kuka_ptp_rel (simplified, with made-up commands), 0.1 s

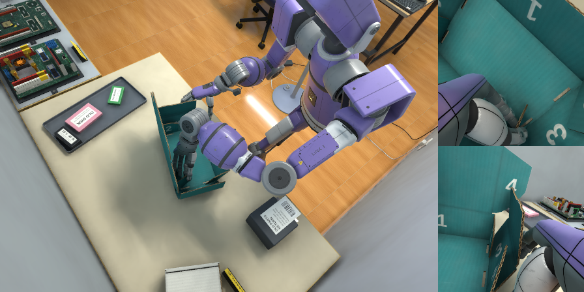R joints 15 17 -15 137 -5 -75 50, 431 -135 55, 31 28 -91, 91 -36 20, 89, tips 15 -5 124, 20 99 125, 4 98 125, -13 99 122. L joints 87 18 -72 83 45 -96 -42, 550 102 56, 31 73 -61, -5 66 75, 27, tips 25 -40 124, 19 -61 126, 9 -103 127, -12 -107 122. Torso joints 454. Base. Camera 667 467 960, -26 -42 -87, -93 35 10

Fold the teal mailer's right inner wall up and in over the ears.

R: PTP_REL {A1 2.92, A2 -0.69, A3 -1.98, A4 -1.17, A5 -1.76, A6 -3.83, A7 1.28}
R: GRIP(88.9)
L: PTP_REL {A1 -0.07, A2 -0.10, A3 -0.06, A4 -0.20, A5 -0.03, A6 0.10, A7 -0.03}
L: GRIP(12.2)
